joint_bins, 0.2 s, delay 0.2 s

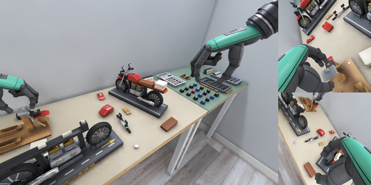R joints 130 80 -81 104 120 -86 -23, 467 -300 291, 0 1 -100, 57 82 0, 42, tips 15 18 124, 24 75 125, 6 75 125, -10 40 66, -21 39 59. L joints 107 53 -83 69 116 -75 -54, 634 278 126, 0 2 -100, -38 93 1, 43, tips 15 -18 124, 24 -76 125, 6 -76 126, -10 -40 66, -22 -39 60. Torso joints 133. Base. Camera 216 -24 427, 81 -24 -54, -24 -97 7

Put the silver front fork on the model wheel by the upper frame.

128 128 128 128 128 128 128 111 128 128 128 128 128 128 128 128 128 128 128 128 128 128 128 128 128 128 128 128 128 128 110 128 126 128 128 129 128 128 130 128 128 128 128 128 128 128 128 128 128 128
